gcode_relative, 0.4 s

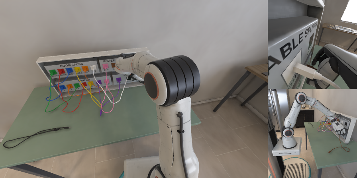R 710 39 93, 42 4 -91, 12 -99 1, 7, tips 24 46 154, 25 86 157, 10 64 92, -14 60 81, -32 58 74. Base. Camera 23 149 660, 71 -7 -70, -10 -100 0

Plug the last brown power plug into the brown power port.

G91 G1 X-8.0 Y-0.4 Z7.7 A0.0 B0.0 C0.0 S12.0
M100 (thumb) -0.1 -2.8 0.0
M100 (index) -0.1 2.2 -1.0
M100 (middle) -0.2 -0.2 3.2
M100 (ring) 0.2 -4.9 9.7
M100 (little) -0.1 0.3 8.0
M100 (base) -0.3 0.0 0.0
